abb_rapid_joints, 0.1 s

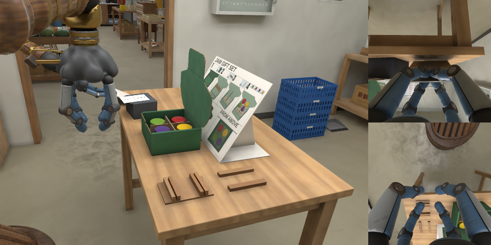R joints 63 85 -88 134 88 -96 27, 494 -245 219, -1 0 -100, 72 70 -1, 44, tips 0 -32 179, 32 0 179, 0 32 179, -32 0 179. L joints 102 77 -132 131 -14 -40 39, 570 448 63, 85 2 -52, -39 69 -61, 7, tips 0 13 176, 11 1 176, -2 -14 175, -15 0 176. Torso joints 329. Base. Camera 512 -891 505, 29 86 -42, 95 -30 4
T_ROB_R: MoveAbsJ [63.1,84.5,-87.8,134.1,87.8,-95.7,26.6], vmax, fine, tool0;
T_ROB_R: g_MoveTo 43.8;
T_ROB_R: Set_thumb [0.0,-31.7,178.8];
T_ROB_R: Set_index [31.5,0.0,178.9];
T_ROB_R: Set_middle [0.2,31.7,179.2];
T_ROB_R: Set_ring [-32.4,0.0,178.9];
T_ROB_L: MoveAbsJ [102.0,77.0,-131.9,130.9,-14.2,-39.7,39.4], vmax, fine, tool0;
T_ROB_L: g_MoveTo 7.3;
T_ROB_L: Set_thumb [0.0,13.4,176.2];
T_ROB_L: Set_index [11.3,0.5,176.2];
T_ROB_L: Set_middle [-1.8,-13.6,175.3];
T_ROB_L: Set_ring [-14.5,-0.5,175.5];
Set_torso [329.3];
Set_base [0.0,0.0,0.0];

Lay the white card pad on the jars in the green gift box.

T_ROB_R: MoveAbsJ [60.2,84.8,-87.7,126.8,86.9,-95.0,21.6], vmax, fine, tool0;
T_ROB_R: g_MoveTo 38.6;
T_ROB_R: Set_thumb [0.0,-29.7,178.8];
T_ROB_R: Set_index [29.5,0.0,178.9];
T_ROB_R: Set_middle [0.2,29.7,179.2];
T_ROB_R: Set_ring [-30.4,0.0,178.9];
T_ROB_L: MoveAbsJ [102.7,78.9,-132.0,135.2,-22.3,-42.4,46.1], vmax, fine, tool0;
T_ROB_L: g_MoveTo 0.0;
T_ROB_L: Set_thumb [0.0,11.5,175.2];
T_ROB_L: Set_index [4.9,0.5,172.6];
T_ROB_L: Set_middle [0.1,-10.8,173.4];
T_ROB_L: Set_ring [-10.6,0.4,173.4];
Set_torso [330.3];
Set_base [-0.2,-0.1,0.0];
